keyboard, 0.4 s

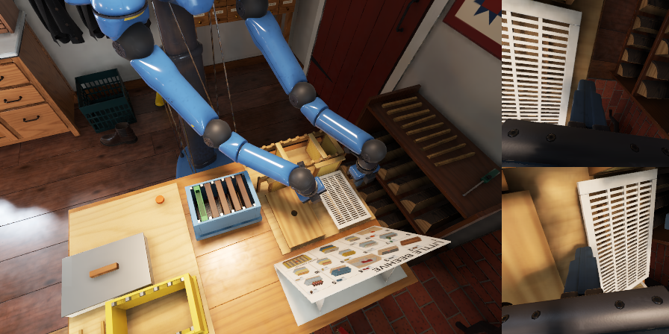R 284 867 446, 47 86 18, 81 -50 31, 0. L 454 860 511, 16 98 6, 92 -18 35, 0. Base. Camera 921, 3 83 55, 100 -4 0

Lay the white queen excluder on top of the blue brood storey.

R> d1 f4 L> f4
